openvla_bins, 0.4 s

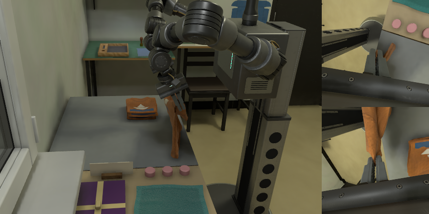R 41 -134 1514, 40 80 44, -91 41 8, 5. L 78 0 1160, 40 81 44, -91 40 8, 3. Base. Camera 770, 3 -90 -43

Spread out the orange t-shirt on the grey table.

99 148 133 127 125 135 16 96 150 134 128 123 136 0 128 128 128
